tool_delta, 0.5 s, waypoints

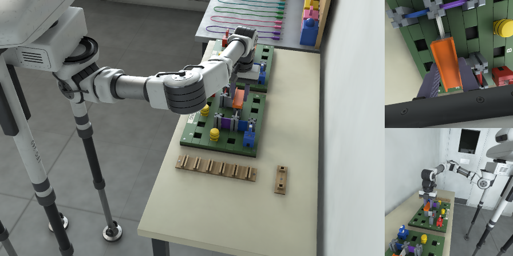R 158 891 1104, 0 100 0, -97 0 23, 31. Base. Camera 1807, 0 69 73, 100 0 0

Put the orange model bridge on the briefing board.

R501500513500500500469 B500500500
